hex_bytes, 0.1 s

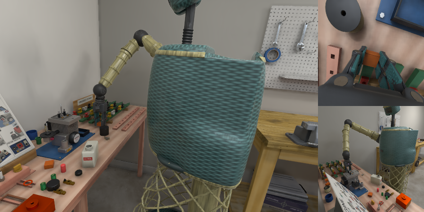R -376 489 1094, -1 100 -3, -98 0 20, 35. Base. Camera 529, 2 29 96, 100 -7 0

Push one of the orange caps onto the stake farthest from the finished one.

7E1800801800800800D17800800800
